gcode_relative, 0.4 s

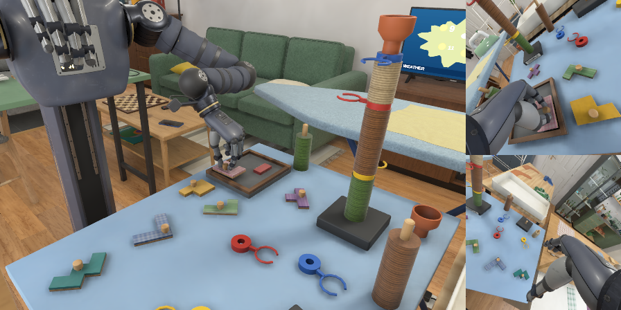R 497 -110 370, 0 0 -100, 100 0 0, 96, tips 15 -12 123, 21 106 124, 4 106 125, -13 107 122, -28 104 102. L 458 215 48, 0 0 -100, -94 -35 0, 5, tips 15 -32 125, 16 -60 125, 6 -44 72, -10 -40 64, -22 -39 58. Base. Camera 1050 -252 462, -69 57 -46, 63 77 1

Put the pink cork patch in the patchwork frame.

T2 G91 G1 X0.2 Y0.0 Z-11.5 A0.0 B0.0 C0.0 S2.6
